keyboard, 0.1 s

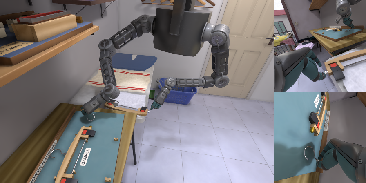R -291 635 701, -61 68 40, -53 3 -85, 0, tips 16 36 124, 16 57 126, 7 44 66, -10 42 59. L 134 707 848, -45 90 1, 24 11 96, 13, tips 15 -27 125, 15 -67 126, 7 -43 74, -10 -40 66. Base. Camera 1500, 2 56 83, 100 -4 0

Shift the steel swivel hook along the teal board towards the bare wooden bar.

R> r2
